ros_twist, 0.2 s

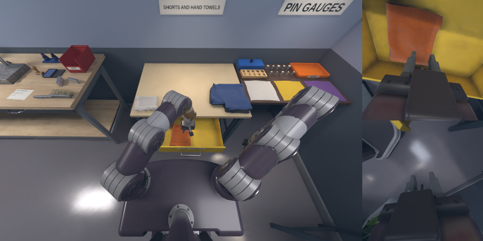R 263 -419 806, -2 0 -100, 83 -55 -2, 35. L 430 -43 766, 0 6 -100, 0 -100 -6, 35. Base. Head 0 58. Camera 11 -3 1592, 53 0 -85, 0 -100 0

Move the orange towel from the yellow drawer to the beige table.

right_twist: {linear: {x: 0.000, y: 0.000, z: 0.000}, angular: {x: 0.00, y: 0.00, z: 0.00}}
right_gripper: {position: 0.035}
left_twist: {linear: {x: -0.001, y: -0.056, z: -0.098}, angular: {x: 0.19, y: -0.03, z: 0.04}}
left_gripper: {position: 0.035}
cmd_vel: {linear: {x: 0.000, y: 0.000}, angular: {z: 0.00}}
head: {pan: 0.00, tilt: 0.00}
